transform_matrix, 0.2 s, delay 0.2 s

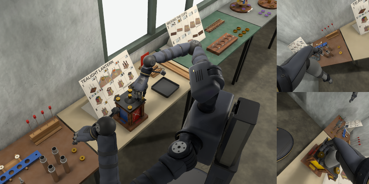R 434 -140 190, 0 -1 -100, 10 99 -1, 25, tips 15 26 124, 24 67 125, 7 65 125, -10 42 56, -22 42 51. L 443 343 347, 0 0 -100, -100 0 0, 96, tips 15 12 123, 21 -106 124, 4 -106 125, -13 -107 122, -28 -104 102. Base. Camera -26 826 1287, 32 -64 -70, -90 -45 0
right matrix: -0.995 0.104 0.000 0.434 0.104 0.995 -0.007 -0.140 0.000 -0.007 -1.000 0.190; gripper: 0.025; thumb: 0.015 0.026 0.124; index: 0.024 0.067 0.125; middle: 0.007 0.065 0.125; ring: -0.010 0.042 0.056; little: -0.022 0.042 0.051
left matrix: 0.001 -1.000 -0.001 0.443 -1.000 -0.001 -0.001 0.343 0.001 0.001 -1.000 0.347; gripper: 0.096; thumb: 0.015 0.012 0.123; index: 0.021 -0.106 0.124; middle: 0.004 -0.106 0.125; ring: -0.013 -0.107 0.122; little: -0.028 -0.104 0.102
base: 0.000 0.000 0.000

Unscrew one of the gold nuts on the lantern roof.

right matrix: -0.715 0.699 -0.006 0.433 0.699 0.715 -0.001 -0.140 0.003 -0.005 -1.000 0.189; gripper: 0.026; middle: 0.007 0.068 0.125; ring: -0.010 0.040 0.064; little: -0.021 0.039 0.057
